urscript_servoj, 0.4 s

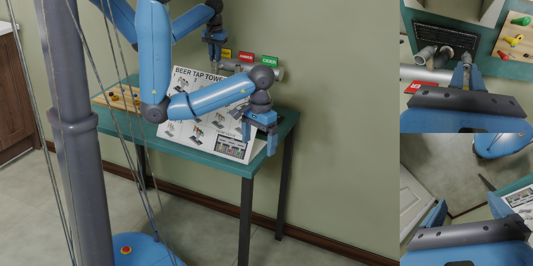R joints 41 -10 125 0 -113 -42, 290 -401 231, 1 -1 -100, 0 100 -1, 94. L joints -9 27 85 -3 -108 28, 599 144 279, 7 3 -100, -35 94 1, 18. Torso joints 815. Base. Camera -616 -1202 969, 55 66 -50, 76 -64 -1
servoj([0.7241, -0.1805, 2.1794, 0.0007, -1.9803, -0.7245]) # right
rq_move(0) # right
servoj([-0.1555, 0.4794, 1.4814, -0.0468, -1.8914, 0.4921]) # left
rq_move(207) # left
set_torso([0.815])
set_base([0.000, 0.000, 0.0000])

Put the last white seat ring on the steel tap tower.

servoj([-0.1377, 0.5282, 1.3968, -0.0058, -1.9286, 0.4884]) # left
rq_move(255) # left
set_base([0.000, 0.000, -0.0002])
